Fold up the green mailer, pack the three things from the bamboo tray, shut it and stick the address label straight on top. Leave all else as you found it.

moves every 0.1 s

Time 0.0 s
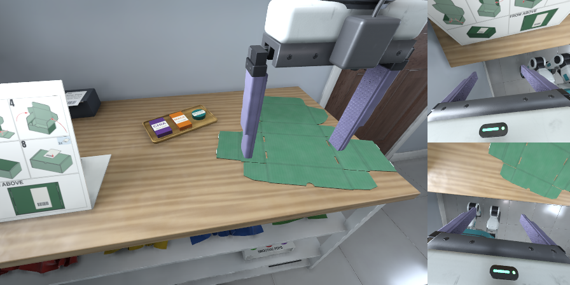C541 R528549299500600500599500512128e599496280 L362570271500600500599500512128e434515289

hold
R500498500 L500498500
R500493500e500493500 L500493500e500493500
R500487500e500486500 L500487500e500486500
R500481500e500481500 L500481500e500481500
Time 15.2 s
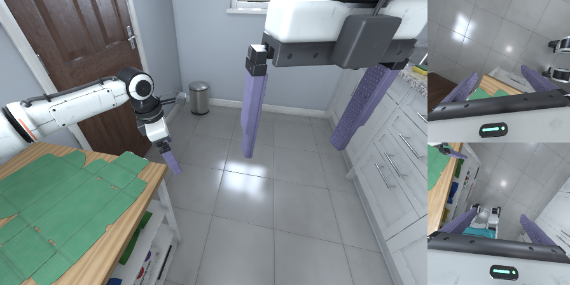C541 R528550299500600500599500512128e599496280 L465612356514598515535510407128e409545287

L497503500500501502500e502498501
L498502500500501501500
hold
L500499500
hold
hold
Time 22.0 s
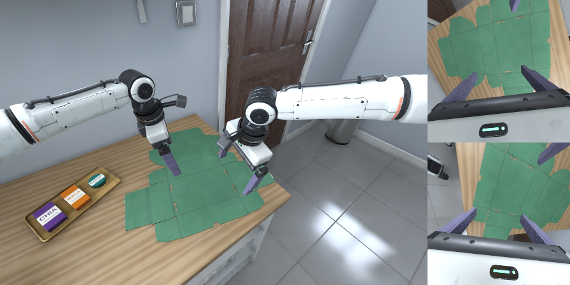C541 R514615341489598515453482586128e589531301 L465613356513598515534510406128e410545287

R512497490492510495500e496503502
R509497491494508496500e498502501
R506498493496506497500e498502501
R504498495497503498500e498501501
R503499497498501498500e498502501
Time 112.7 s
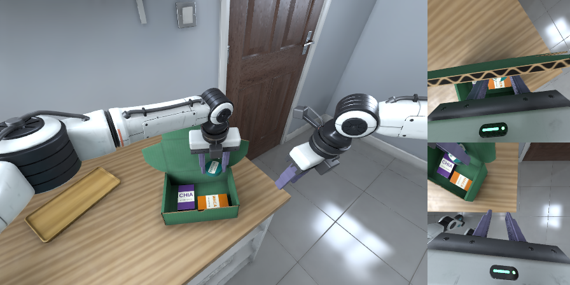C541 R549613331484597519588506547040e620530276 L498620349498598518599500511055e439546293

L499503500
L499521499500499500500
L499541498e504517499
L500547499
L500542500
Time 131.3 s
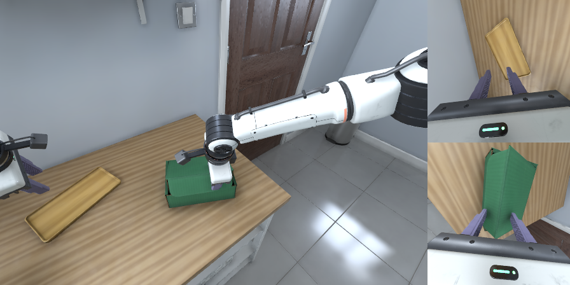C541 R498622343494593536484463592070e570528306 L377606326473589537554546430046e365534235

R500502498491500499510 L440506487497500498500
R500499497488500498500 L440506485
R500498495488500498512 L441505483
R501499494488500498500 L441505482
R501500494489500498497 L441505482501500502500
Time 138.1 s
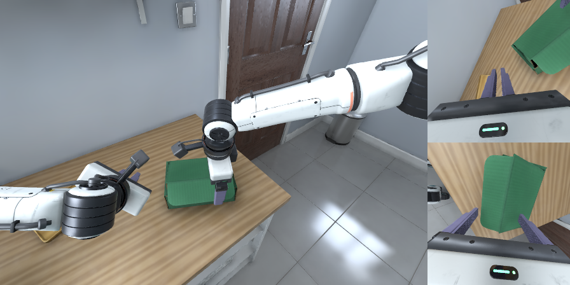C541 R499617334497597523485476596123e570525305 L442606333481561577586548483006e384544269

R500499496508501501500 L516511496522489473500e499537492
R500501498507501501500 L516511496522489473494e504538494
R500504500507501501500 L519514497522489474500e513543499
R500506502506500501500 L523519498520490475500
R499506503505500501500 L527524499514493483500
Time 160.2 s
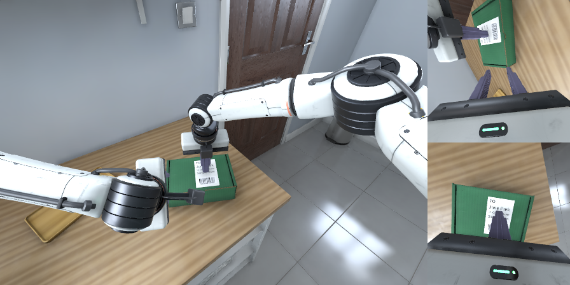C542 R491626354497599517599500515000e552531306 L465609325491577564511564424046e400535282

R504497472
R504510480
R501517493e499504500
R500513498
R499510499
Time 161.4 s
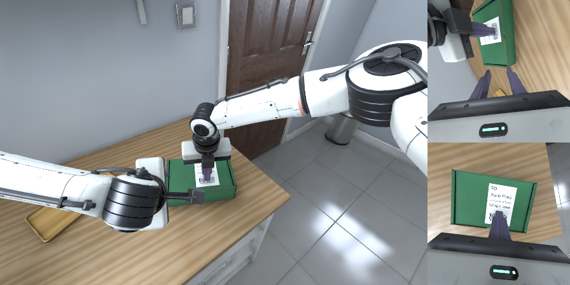C541 R492628347498598518599500515000e555528307 L465609326491576564511565424046e399536282

L500501501
hold
R500507499500500500510
R503491498500500500509
R508474497500500500537
R518466497501500501500e524475495
R528473494502500501540e531475493
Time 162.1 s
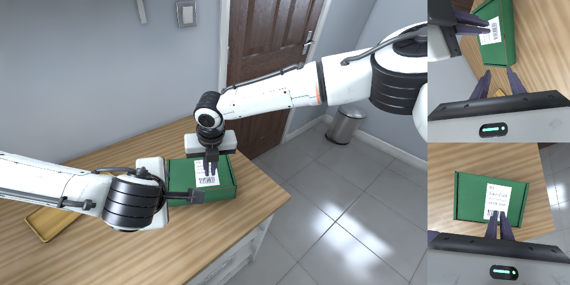C541 R497619346497598518599500515008e561521305 L465609326491577564511564424046e400535282

R531478494502500500540e533478491
R532479494502500500540e533480489
R533478494502500500540
R534478493502500500540
R533479493502500500540
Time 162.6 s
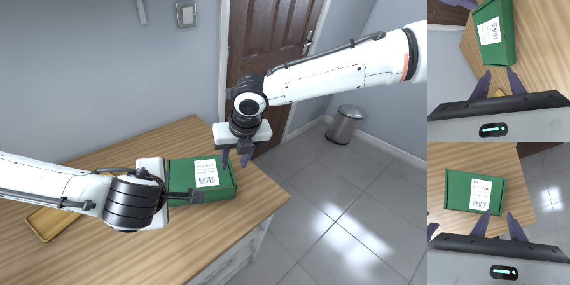C541 R515606342496597523599501515048e580511299 L465609326491577564511564424046e400535282

R529481494502500500540
R519488496501500500540
R508495498500500499540
R502499500500500499540
R500500500500500500540
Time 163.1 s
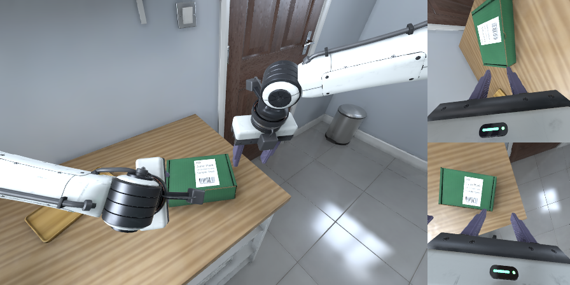C541 R524601340496597526599500515082e590508294 L465609326491577564511564424046e400535282

R500501500500500500540
R500500500500500500528
hold
R500500500
hold
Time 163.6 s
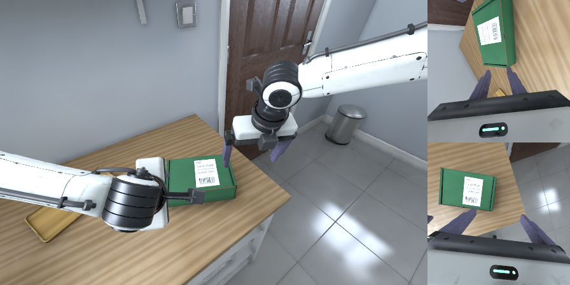C541 R524601340496597526599500515128e590508294 L465609326491577564511564424046e400535282

hold
hold
hold
hold
hold
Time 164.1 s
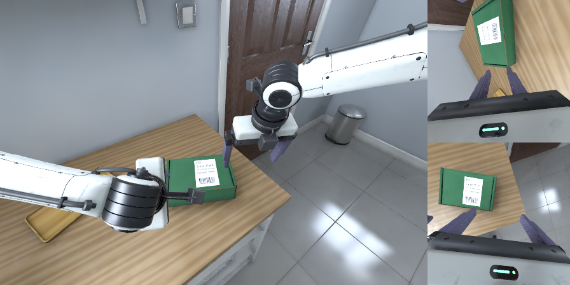C541 R524601340496597526599500515128e590508294 L465609326491577564511564424046e400535282

done
